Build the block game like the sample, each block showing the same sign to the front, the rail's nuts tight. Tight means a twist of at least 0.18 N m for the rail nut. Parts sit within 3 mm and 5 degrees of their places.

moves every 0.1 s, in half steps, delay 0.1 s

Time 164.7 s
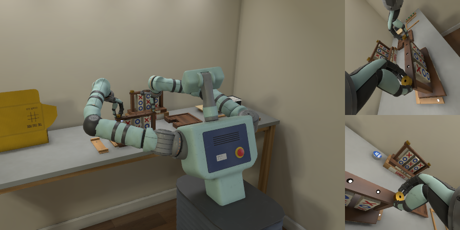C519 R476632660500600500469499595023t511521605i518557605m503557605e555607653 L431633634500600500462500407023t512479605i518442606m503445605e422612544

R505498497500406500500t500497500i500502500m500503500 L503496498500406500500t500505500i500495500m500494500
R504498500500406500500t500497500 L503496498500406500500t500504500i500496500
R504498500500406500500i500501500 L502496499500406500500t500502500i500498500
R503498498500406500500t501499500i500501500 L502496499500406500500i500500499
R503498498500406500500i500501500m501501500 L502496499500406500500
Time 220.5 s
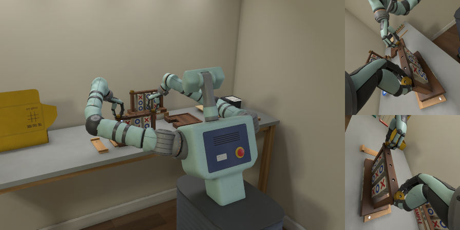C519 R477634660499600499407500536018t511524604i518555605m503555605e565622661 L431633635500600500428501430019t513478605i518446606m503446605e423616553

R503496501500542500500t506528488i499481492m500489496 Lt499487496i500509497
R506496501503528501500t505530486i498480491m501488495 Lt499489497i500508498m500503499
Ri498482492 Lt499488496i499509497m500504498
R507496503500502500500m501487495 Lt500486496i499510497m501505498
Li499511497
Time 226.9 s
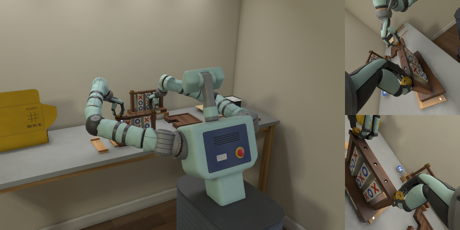C519 R477634661499600500430500571017t513524604i516555605m503552604e563616660 L431633635500600500428500430019t513478604i519446605m504446605e423616553

R503496501502540499500
R504496500502548499500
R504496500501546502500 Lt500488497i499509497m500504499
R503494501501530502500 Lt500487497i499510497
Rt509529488i500482493 Lt500486496i498511497m500505499
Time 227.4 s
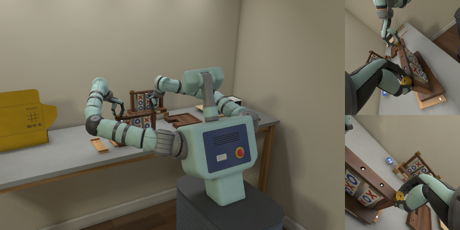C519 R477634661499600501459499591017t507524603i517554604m504553605e558608656 L431633635500600500428501430019t513477604i519446605m503445606e423616553

R506496501 Lm500505498
Rt511529487
Li499512496
hold
Rt512529487m500492496
hold
R504496500500502500500
R504496500500514500500
R504496500500524500500
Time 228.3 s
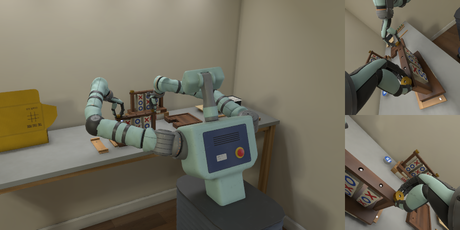C519 R477634661499600501462499592016t508525603i518554605m503553604e558607655 L431633635500600500428501430019t513477604i518446606m503446605e423616553

R503494501500518500500t513529487
hold
R504496500
Lt501488497i500510497m500504499
Lt501490497i500509497
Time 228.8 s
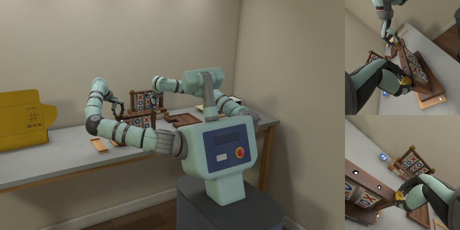C519 R477634661499600501471499596016t509524604i518554605m503553604e557605654 L431633635500600500428501430019t513477604i518446606m503446605e423616553

Rt514530486m500493497 Lt501488497
Lt500490498i499508498m500503499
hold
R502496499t511523491i499486495m500495498
Rt504508498i500495498m500498499 Lt500490497
Rt500499500i500501500m500501500
Rt500499500m500502500
Rt501499500i499502500m500502500
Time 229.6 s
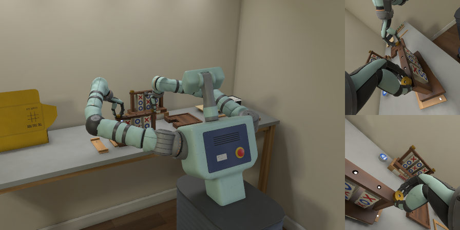C519 R477634661499600501471499596020t509522604i519555605m503553604e557605654 L431633635500600500428501430019t513478604i518446606m503446605e423616553

Rt501499500i500502500m500503500 Lt500488497i499509497m501504499
Rt502494499i500506500m500506500 Lt501487497i499510497
Rt503490500i500510501m500510501 Lt501485496i499511496m500505498
Rt503492500i500507500
Rt502496501m501505501
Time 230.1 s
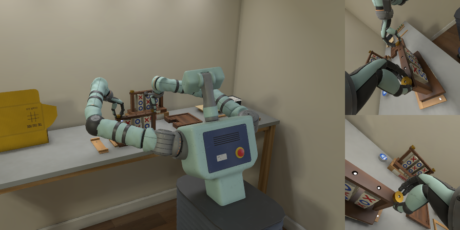C519 R477633661500600501471499596036t511514604i518564605m503562604e557605653 L431633635500600500428501430019t514478604i518446606m503446605e423616553

Rt501500501
Rm500501500
Rm500501500 Lt500489497i499508498m501503499
Lt500496499i500503499m500501499
Lt500501500i500499500m500499500
Lt500501500i500499500
Lt500502500i500499500m500498500
Lt500502500i500498500m500497500
Lt500506500i500494500m500493500
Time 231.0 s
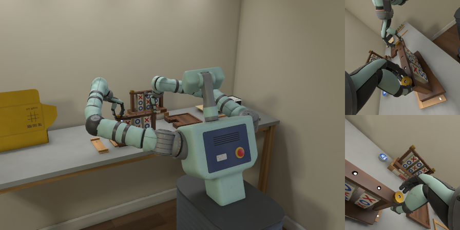C519 R477634661500600501471499596040t512513605i518565605m503565605e557605653 L431633635500600500428500430024t514480605i519443606m503444605e423616553

Lt499508500i499489499m500491500
Lt499506500i499492500
Lt499503500i499496500m501496500
hold
hold
hold
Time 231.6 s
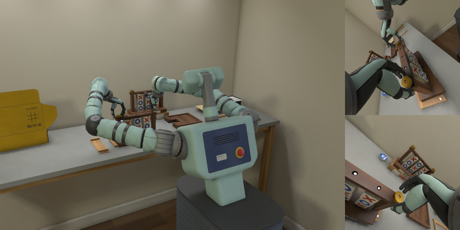C519 R477634661500600501471499596040t512513605i518565605m503565605e557605653 L431633635500600500428500430041t513487605i518434606m504434605e423616553

hold
R503494498 L503494498
R503484498 L503482498
R503472498 L503470498
R505468497 L503468498500498500500
R509468492 L504470495500492500500
R519474481 L507476484500484500500
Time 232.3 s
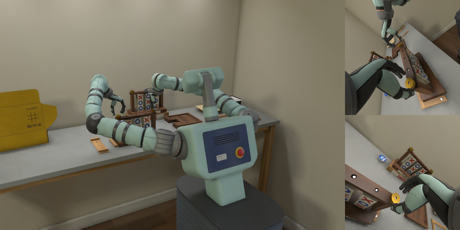C519 R478628661499600501471499596040t512513605i518565605m503565605e557601652 L431628635500600500429500429041t513487605i518434606m504434605e423613554

R532482468 L510484475500478500500
R549488453 L512488469500472500500
R559494443e535476511 L509492466500468500500
R559498440e531474504 L509496466500466500500
R553502446e527476502 L511496468500466500500
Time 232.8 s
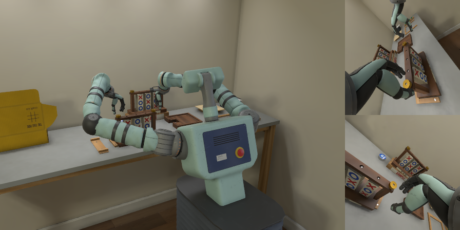C519 R489625649499600501471498596040t512513605i518565605m503565605e566593654 L433625627500600500450500414041t513487605i518434606m504434605e422610540

R541500460 L509496469500466500500
R528498473 L509498469500466500500
R515500486 L511500468499466498500
R506498494 L509500469499466498500
L509500469500466500500
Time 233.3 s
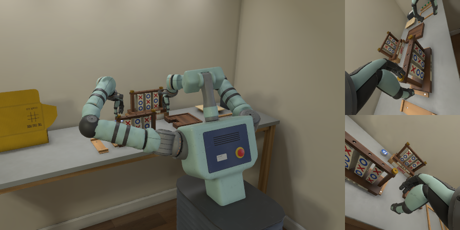C519 R496626641499600501471499596040t512513605i518565605m503565605e569589654 L435626618500600500481500402041t513487605i518434606m504434605e424606526

L511498468500466500500
L512496467498468501500
L511498468498472501500
L508498474500480500500
L506498482500486500500
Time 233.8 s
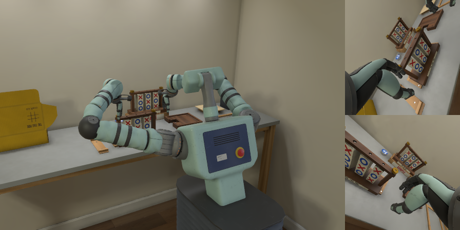C519 R496626641499600501471499596040t512513605i518565605m503565605e569589653 L437626610499600500511500401041t513487605i518434606m504434605e427603516

hold
hold
hold
hold
L503496498
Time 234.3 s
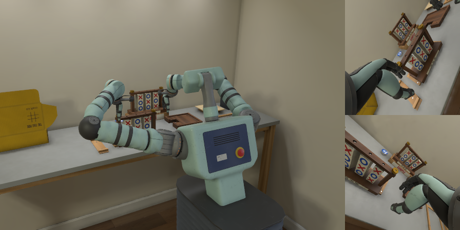C519 R496626641500600501471499596040t512513605i518565605m503565605e569589653 L437626608500600500515500401041t513487605i518434606m504434605e428603515

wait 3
Rt504502500i500504501m500501500
Rt524513499i500514500m500511502
Rt541532488i502532493m500533500
Rt540549474i503544482m500549490
Rt518556463i503536480m500547481
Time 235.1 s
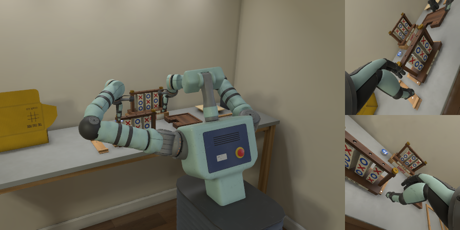C519 R496626641500600501471499596044t554541595i520597599m503598605e569589653 L437626608500600500515500401041t513487605i518434606m504434605e428603515

Rt495545468i502520486m500529482
Rt487527481i501508493
Rt491510493i501502499m500503497
Rt495499504i501494506m500484511
Rt493491512i502487511m501437515
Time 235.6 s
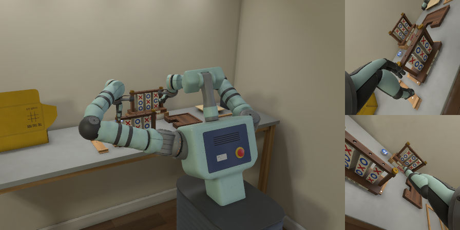C519 R496626641500600501471499596022t550585565i522616586m503623592e569589653 L437626608500600500515500401041t513487605i518434606m504434605e428603515

Rt486485514i502478515m501412484
Rt481484513m501431455
Rt485491505i500488506
Rt492495500
Rt497498499
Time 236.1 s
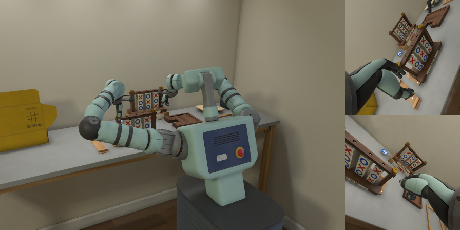C519 R496626641500600501471499596000t529568580i524593602m504533559e569589653 L437626608500600500515500401041t513487605i518434606m504434605e428603515

Rt499498500m500500495
R498502497t500498500i500499500
R486514492503498501500
R473528486506496501500t500499500
R457544480507494503500
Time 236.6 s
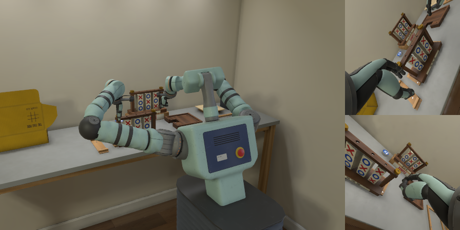C519 R493630640499600503470497595000t528566579i524592602m504533554e565591653 L437626608500600500515500401041t513487605i518434606m504434605e428603515

R445556475509490504500e441556492
R439562470510488505500e435562486
R436566469511488507500e437568482
R436568469514488508500e439572477
R436566469514488508500
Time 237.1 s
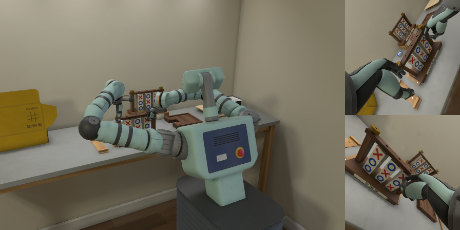C519 R475648632495599513461486591000t528566579i524592602m505533554e548607647 L437626608500600500515500401041t513487605i518434606m504434605e428603515

R436568469511488507500
R443562472511488507500
R452552476509490506500
R465536482506494506500
R479522489505496504500
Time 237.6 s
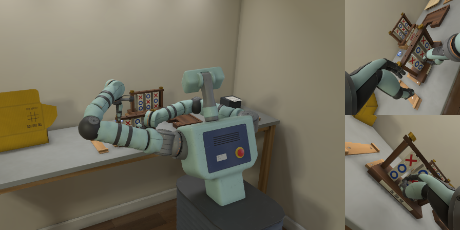C519 R459664626489597521454476585000t528566579i524592602m504533554e537620638 L437627608500600500515500401041t513487605i518434606m504434605e428603515

R489512493
R494504494
R499500498
hold
hold
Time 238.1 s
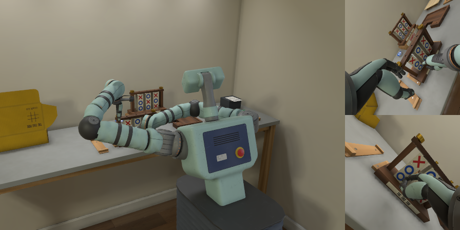C519 R457666625488597522453475585000t528566579i524592602m505533554e536622637 L437626608500600500515500401041t513487605i518434606m504434605e428603515

hold
R499496503501498502500
R497498507
R500498507
R503496505
R505496504
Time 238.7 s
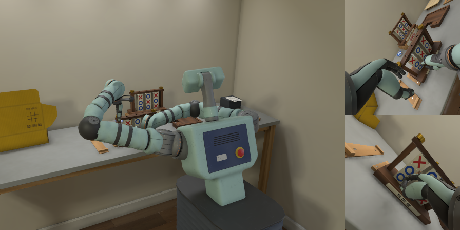C519 R456666626487597522452474584000t528566579i524592602m504533554e536623637 L437627608500600500515500401041t513487605i518434606m504434605e428603515

R505496504
hold
hold
hold
hold
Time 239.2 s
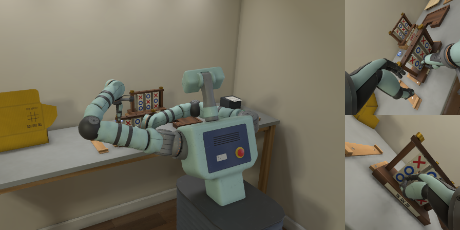C519 R456666627487597522452474584000t528566579i524592602m504533554e537623638 L437626608500600500515500401041t513487605i518434606m504434605e428603515

hold
R504496500
R506496501
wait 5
R503498501
Ri500500501
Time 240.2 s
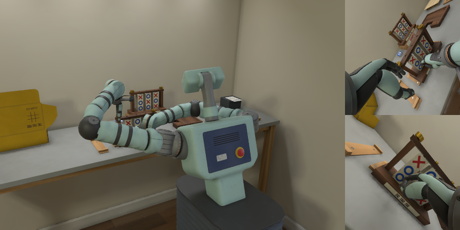C519 R457666627487597522452474584000t528566579i524592602m505533554e537623638 L437626608500600500515500401041t513487605i518434606m504434605e428603515

R503496501
Ri500501500
hold
hold
hold
